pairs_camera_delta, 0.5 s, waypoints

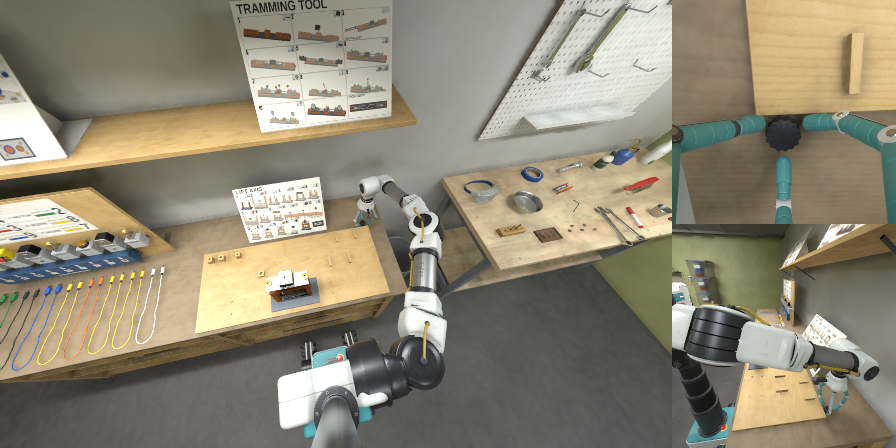R 149 -12 1249, 0 54 84, -93 -30 19, 41, tips 0 -27 199, 23 13 199, -23 13 199. Base. Camera 1074, 0 -54 -84

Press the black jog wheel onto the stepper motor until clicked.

position x=+1 y=+2 z=+2 rotation rx=-0.1 ry=+0.6 rz=+0.2 grip=+1 thumb thumb_x=+0 thumb_y=+1 thumb_z=+0 index index_x=+0 index_y=+0 index_z=+0 middle middle_x=+0 middle_y=+0 middle_z=+0 | base forward=+0 left=+0 turn_left=+0.0
